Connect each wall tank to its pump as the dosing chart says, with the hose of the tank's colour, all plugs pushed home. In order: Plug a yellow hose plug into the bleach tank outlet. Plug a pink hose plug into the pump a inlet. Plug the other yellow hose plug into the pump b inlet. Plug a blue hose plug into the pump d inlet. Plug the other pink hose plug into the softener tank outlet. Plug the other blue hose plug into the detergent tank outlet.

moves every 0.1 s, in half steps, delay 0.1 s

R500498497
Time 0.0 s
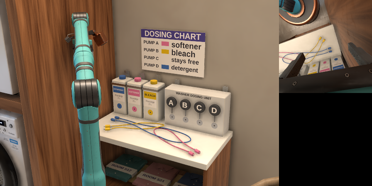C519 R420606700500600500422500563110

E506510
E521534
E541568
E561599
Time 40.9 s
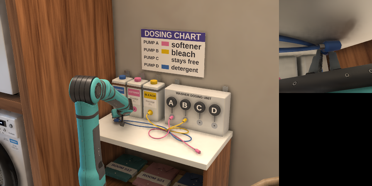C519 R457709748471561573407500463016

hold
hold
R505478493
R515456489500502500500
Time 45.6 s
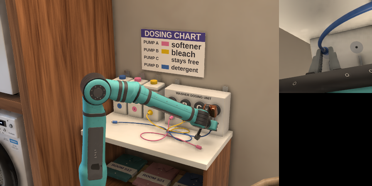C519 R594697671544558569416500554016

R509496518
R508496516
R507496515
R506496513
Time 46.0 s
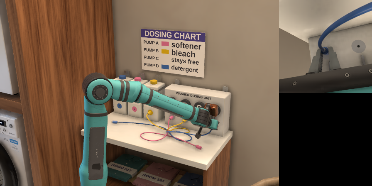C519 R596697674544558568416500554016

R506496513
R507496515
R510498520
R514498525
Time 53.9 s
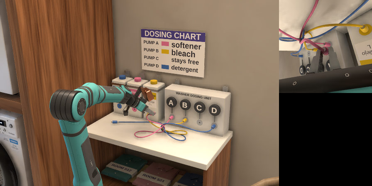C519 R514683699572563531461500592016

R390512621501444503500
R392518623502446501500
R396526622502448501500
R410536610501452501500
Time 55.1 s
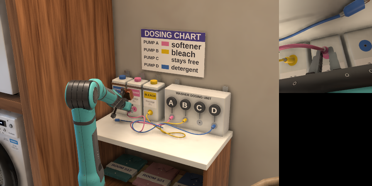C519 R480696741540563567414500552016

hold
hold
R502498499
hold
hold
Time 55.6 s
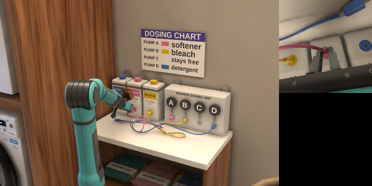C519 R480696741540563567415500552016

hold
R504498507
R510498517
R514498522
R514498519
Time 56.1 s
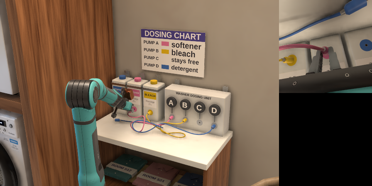C519 R481696742540563567415500552016

R511496514
R507496512
R507498512
R507498512
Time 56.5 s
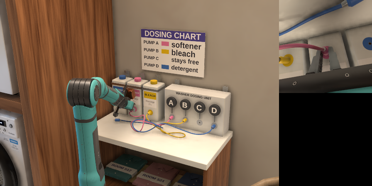C519 R483696746540563566415500552016

R511498514
R514498519
R517498525
R519496528
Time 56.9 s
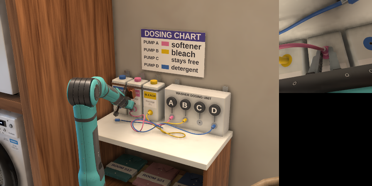C519 R484696747540564566415500552016

R519498528
R516498526
R507498512
R501498502
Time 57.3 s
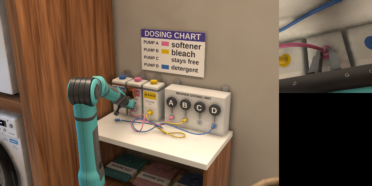C519 R485696748540565565415500552016

R501498497
R499498494
hold
hold
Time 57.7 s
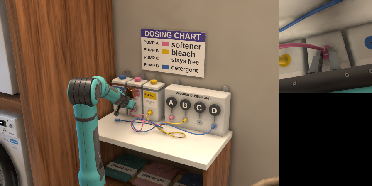C519 R485696748540564566415500552016

R500496496502500499521
hold
hold
hold
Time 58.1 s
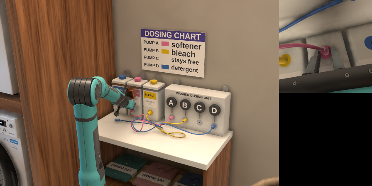C519 R484696748540563567415500552037

R499498498
hold
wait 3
R500496496
hold
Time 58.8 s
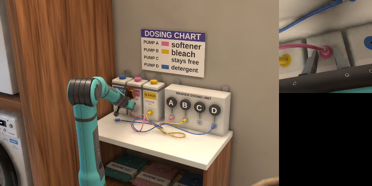C519 R484696748540563567415500552037

hold
hold
R492486486500496500500
R483474475500490500500
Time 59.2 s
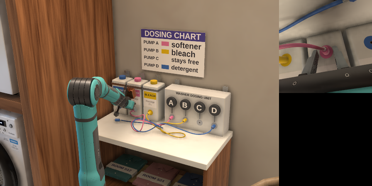C519 R484696747540563567415500552037

R474466469498480501500
R470468471498472501500
R472474477498468501500
R473480480498466501500
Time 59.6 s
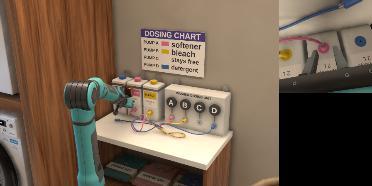C519 R480691742531564570409500541037

R476484484498466501500
R478488487498466501500
R478490488500466500500
R476494487500462500500
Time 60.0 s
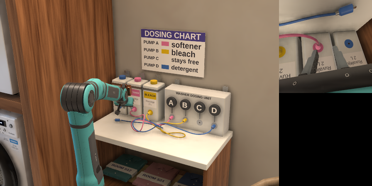C519 R476689740516565575402500521037

R473496489498460500500
R470498488498452500500
R467498488498444500500
R464500486498432500500
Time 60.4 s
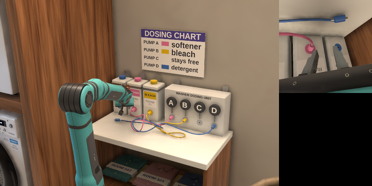C519 R471689738497566575400500496037

R459504486496424500500
R456512485496418499500
R456518486496414499500
R459524488496418498500
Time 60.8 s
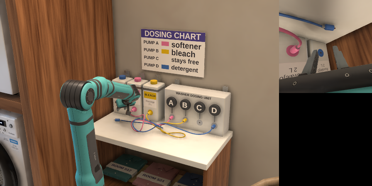C519 R464690736465567565412500452037

R465530487497426498500
R472534490496442499500
R480534491497460500500
R489526493497476500500
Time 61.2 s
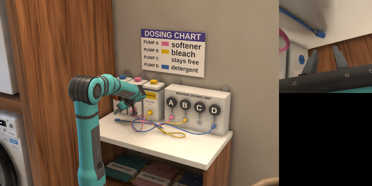C519 R459695734444569546437501422037

hold
R498504497500496500500
hold
hold
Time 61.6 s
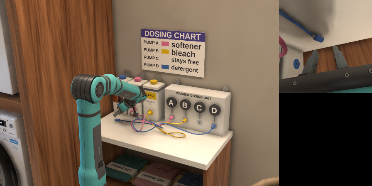C519 R458698734439569539446500416037

R500502500
R499518510501498502500
R498536518502494503500
R497546521503494505500
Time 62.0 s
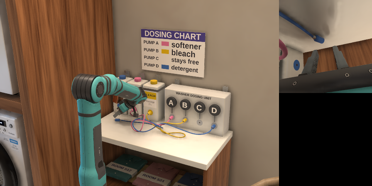C519 R457700735439568539446500416037

R498544515
R498532508502498503500
R499522503501498502500
hold
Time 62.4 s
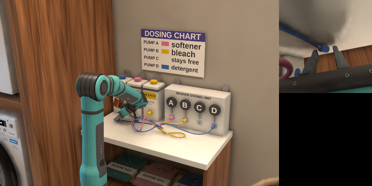C519 R457707738436566539448500414037

R499508498498500501463
R497504499
hold
R497502499499498503500
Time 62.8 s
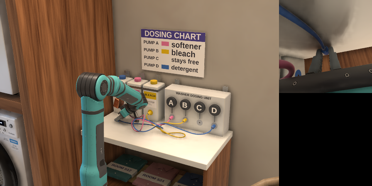C519 R458708738437567539448501415017

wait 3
R497480499498506501500
R497458502498516501500
R495440508500536500500
R496438512502554499500
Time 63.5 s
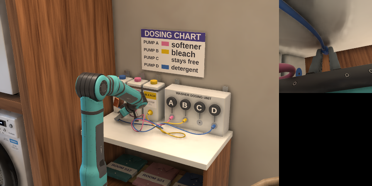C519 R457706738438567541445500416016

R495446516502572499500
R493456519501582501500
R491468522501584501500
R492478522501580498500
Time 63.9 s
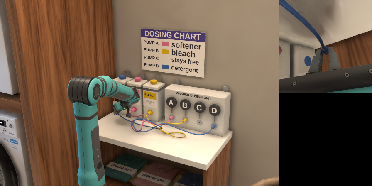C519 R456698741454567558422500438016

R494484520501568498500
R494486517503556499500
R496490514502548499500
R496490513502540498500
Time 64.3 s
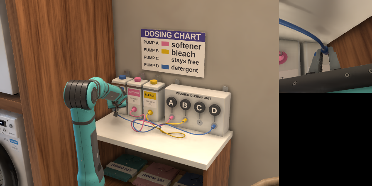C519 R455694744485568572402500479016

R495492512502536500500
R496494512502532500500
R496496512502532500500
R497496512502532500500
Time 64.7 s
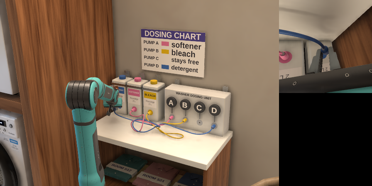C519 R455693747505567574400501506016

R497498514502534502500
R498500514500536502500
R500502518500540500500
R500502525502544499500
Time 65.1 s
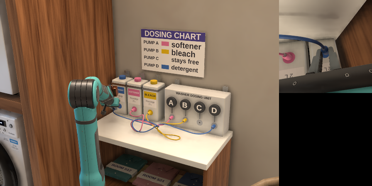C519 R454694750519567572403500526016

R503504528502544499500
R507510527502536499500
R506508522502526499500
R504506511
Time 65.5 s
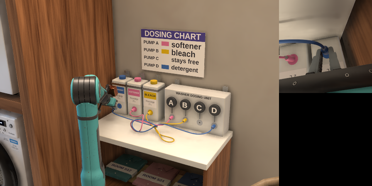C519 R454695755536566565413500548016

hold
R502498499
hold
hold
R507496507500502500500
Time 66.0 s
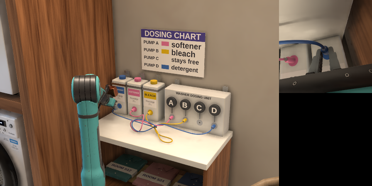C519 R455696757540566563415500553016

R513494518499504503500
R517496523
R515496519
R510496512
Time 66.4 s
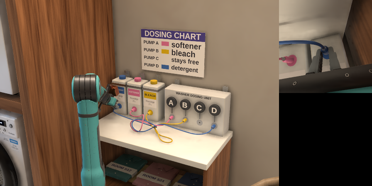C519 R457696759541567562416500555016

R509496511
R508496512
R509498513
R510496515
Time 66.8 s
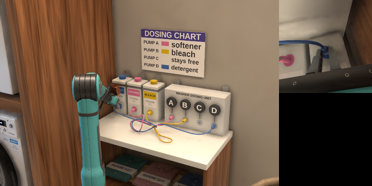C519 R458696761540567562416500555016

R514498517
R517498522
R520498527
hold
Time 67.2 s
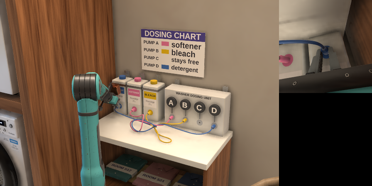C519 R459696762540568561416500555016

hold
R508498512
R503498501
R501498497
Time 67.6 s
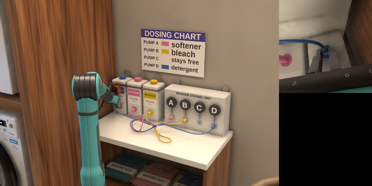C519 R459696763539569561416500554016

R498498494505502497500
hold
hold
hold
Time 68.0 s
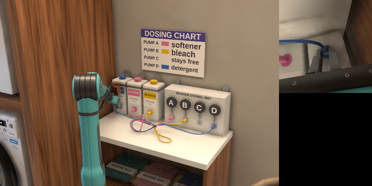C519 R459696763540567563416500554016

R501498494500502500518
hold
hold
hold
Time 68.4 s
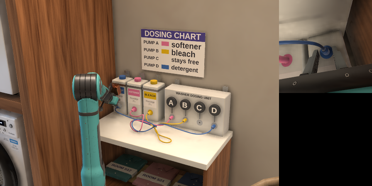C519 R459696763541567562416500555034

R495488489
R486474476
R473450455
R462426439
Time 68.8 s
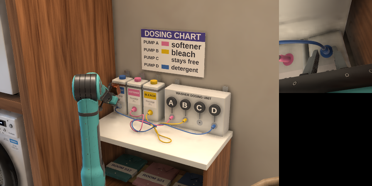C519 R459695762541567562416500555034

R456410430
R459402431
R467412443
R477430458
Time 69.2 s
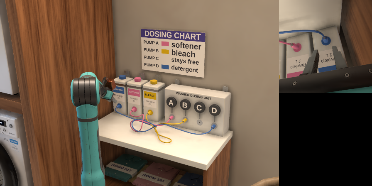C519 R451680750541566563416500555034

R485452474
hold
hold
hold
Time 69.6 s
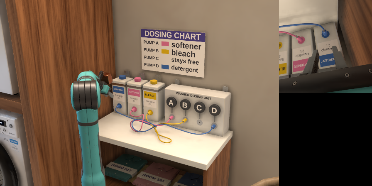C519 R448671745541567562416500555034

hold
hold
hold
hold
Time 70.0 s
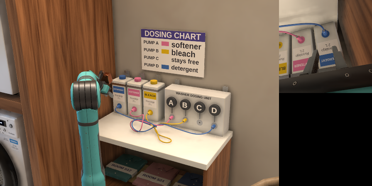C519 R448671745541567562416500555034

hold
hold
hold
hold
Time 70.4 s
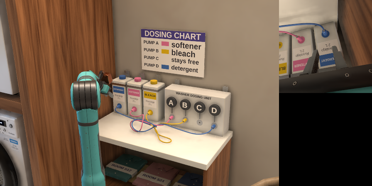C519 R448671745541567562416500555034

done
